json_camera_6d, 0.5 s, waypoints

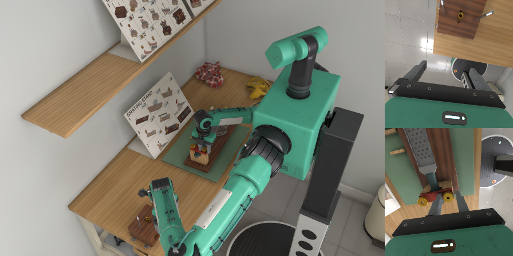R 61 108 1832, 6 71 70, 86 31 -39, 35. L -98 368 1475, 6 72 69, 50 -62 60, 110. Base. Camera 1483, -6 -72 -69
{"right": {"position": [0.061, 0.108, 1.832], "rotation": [0.499, -0.625, 0.600, 0.864, 0.313, -0.394], "gripper": 0.035}, "left": {"position": [-0.098, 0.368, 1.475], "rotation": [-0.861, -0.310, 0.402, 0.504, -0.622, 0.599], "gripper": 0.110}, "base": [0.000, 0.000, 0.000]}

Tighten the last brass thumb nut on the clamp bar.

{"right": {"position": [0.061, 0.107, 1.833], "rotation": [-0.060, -0.696, 0.716, 0.996, -0.084, 0.002], "gripper": 0.035}, "left": {"position": [-0.098, 0.368, 1.475], "rotation": [-0.861, -0.310, 0.402, 0.504, -0.622, 0.599], "gripper": 0.110}, "base": [0.000, 0.000, 0.000]}
